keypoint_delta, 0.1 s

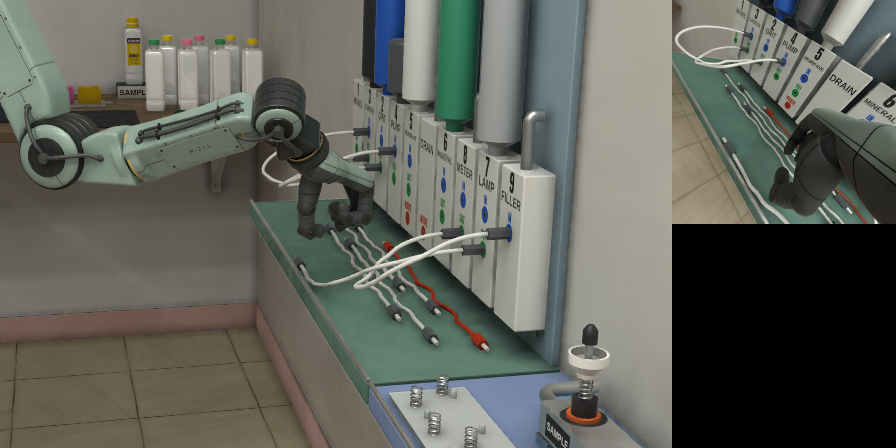R 1 471 1657, -4 99 16, 76 -7 64, 13, tips 22 34 128, 23 78 131, 8 53 89, -13 48 80. Camera 552, 0 26 96, 100 -2 0

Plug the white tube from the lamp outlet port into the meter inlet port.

R479522517490493536489494521t500500500i500500499m500500500r500500500
